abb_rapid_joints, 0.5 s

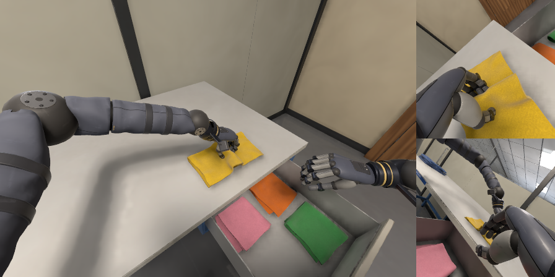R joints -6 111 -33 110 20 61 47, 371 -312 883, 19 62 -77, 23 73 64, 20, tips 15 29 125, 21 64 126, 4 64 125, -12 65 122, -28 67 109. L joints 100 8 -116 82 91 -27 18, 564 -117 820, 4 -6 -100, -50 86 -7, 33, tips 15 -26 123, 21 -74 125, 4 -75 125, -12 -76 122, -28 -78 109. Torso joints 572. Base. Head -5 42. Camera 133 -8 1291, 74 -6 -67, -9 -100 0
T_ROB_R: MoveAbsJ [-6.3,110.5,-33.4,110.2,19.6,60.6,47.3], vmax, fine, tool0;
T_ROB_R: g_MoveTo 20.3;
T_ROB_R: Set_thumb [15.0,28.8,124.6];
T_ROB_R: Set_index [20.7,64.2,125.7];
T_ROB_R: Set_middle [4.2,64.1,125.0];
T_ROB_R: Set_ring [-12.1,65.3,121.6];
T_ROB_R: Set_little [-27.9,67.0,109.4];
T_ROB_L: MoveAbsJ [100.1,8.2,-116.1,82.3,91.0,-27.3,18.4], vmax, fine, tool0;
T_ROB_L: g_MoveTo 32.9;
T_ROB_L: Set_thumb [15.4,-26.5,123.2];
T_ROB_L: Set_index [20.8,-73.6,125.2];
T_ROB_L: Set_middle [4.0,-75.2,125.2];
T_ROB_L: Set_ring [-12.5,-75.9,121.6];
T_ROB_L: Set_little [-27.5,-77.7,109.4];
Set_torso [572.3];
Set_base [0.0,0.0,0.0];
Set_head [-5.0,42.0];

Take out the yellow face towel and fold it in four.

T_ROB_R: MoveAbsJ [-6.4,110.5,-33.2,110.1,19.6,60.6,47.4], vmax, fine, tool0;
T_ROB_R: g_MoveTo 19.9;
T_ROB_R: Set_thumb [15.2,28.8,124.7];
T_ROB_R: Set_index [20.7,63.8,125.9];
T_ROB_R: Set_middle [4.1,64.0,125.1];
T_ROB_R: Set_ring [-12.2,65.9,121.6];
T_ROB_R: Set_little [-27.0,67.2,109.4];
T_ROB_L: MoveAbsJ [99.7,8.6,-116.0,82.4,90.9,-26.8,18.3], vmax, fine, tool0;
T_ROB_L: g_MoveTo 21.0;
T_ROB_L: Set_thumb [16.3,-37.2,120.5];
T_ROB_L: Set_index [20.9,-66.5,123.9];
T_ROB_L: Set_middle [4.1,-71.1,124.0];
T_ROB_L: Set_ring [-12.4,-69.8,121.6];
T_ROB_L: Set_little [-27.5,-71.8,109.4];
Set_head [-5.0,41.9];
